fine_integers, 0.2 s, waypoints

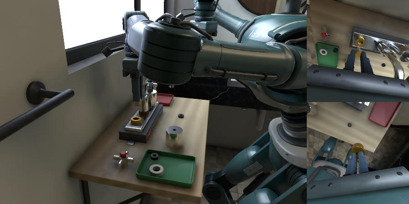R 274 -102 229, -1 0 -100, 59 -81 -1, 7. L 436 150 143, -1 1 -100, 1 -100 -1, 16. Base. Camera 229 762 392, 23 -89 -38, -97 -26 1
27388,-10208,22893,-29854,-9650,97,694,43556,15037,14326,-31335,-110,218,1572,0,0,0

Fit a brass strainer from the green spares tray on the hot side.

27368,-10162,22937,-29883,-9509,113,9,44563,14366,11126,-31415,-245,254,1173,25,-11,-3
